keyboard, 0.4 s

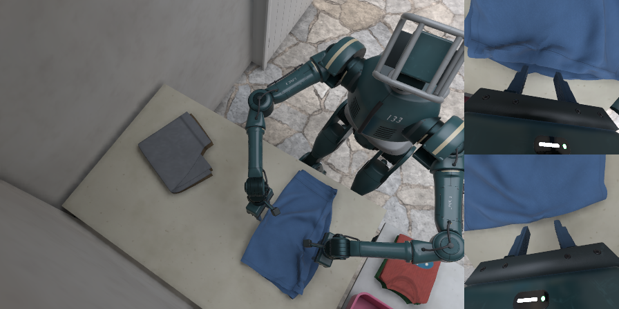R 65 1386 335, 15 97 -17, -56 -6 -83, 50. L 265 1411 191, -15 98 9, 43 -1 90, 52. Base. Camera 1498, -4 92 38, 100 4 0

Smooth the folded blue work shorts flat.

L> a22 f19 w20 i1 j1
